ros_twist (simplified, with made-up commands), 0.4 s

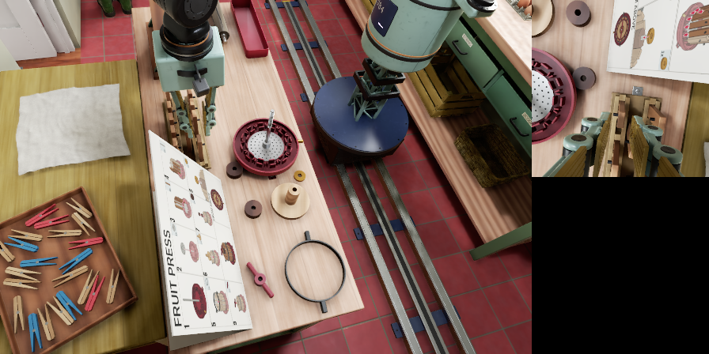R 854 437 162, -1 0 -100, 100 -2 -1, 26. Camera 889 944 816, -21 -45 -87, -96 25 11

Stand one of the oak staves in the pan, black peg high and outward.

twist: {linear: {x: 0.001, y: 0.000, z: -0.004}, angular: {x: 0.01, y: 0.02, z: 0.02}}
gripper: {position: 0.026}
